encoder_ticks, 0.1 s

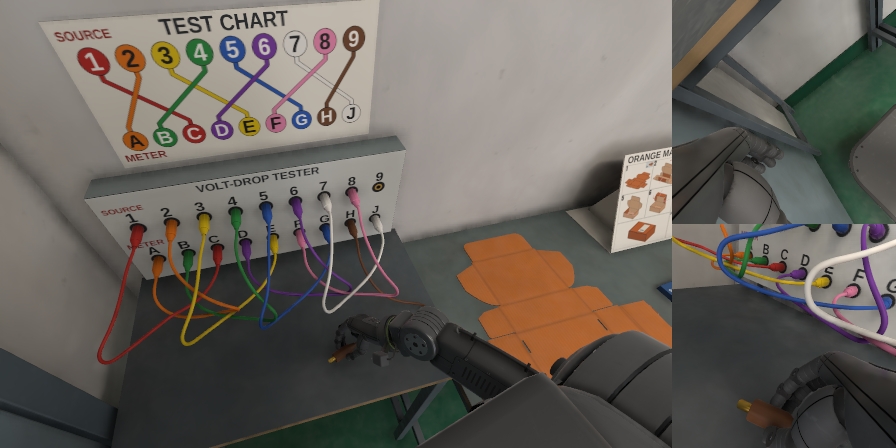R joints -21 34 -13 114 42 -40 18, 352 -169 901, -6 46 -88, 99 13 0, 16, tips 13 25 104, 20 53 105, 6 54 105, -8 33 50, -18 33 45. L joints -52 5 0 115 0 -46 0, 123 222 793, -34 7 -94, -94 4 34, 81, tips 13 10 103, 18 -89 104, 3 -90 105, -11 -90 102, -24 -88 86. Torso joints 903. Base. Head -26 47. Camera 122 -35 1573, 61 -30 -73, -43 -90 0
1804,2439,1896,3347,2525,1590,2251,16,13,25,104,20,53,105,6,54,105,-8,33,50,-18,33,45,1457,2103,2047,3353,2049,1528,2052,81,13,10,103,18,-89,104,3,-90,105,-11,-90,102,-24,-88,86,903,0,0,2048,1755,2583

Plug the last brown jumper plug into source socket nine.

1801,2444,1903,3365,2525,1577,2262,1,14,33,102,19,48,104,5,51,103,-8,34,49,-18,34,44,1457,2103,2047,3353,2049,1528,2052,81,13,10,103,18,-89,104,3,-90,105,-11,-90,102,-24,-88,86,903,0,0,2048,1756,2582
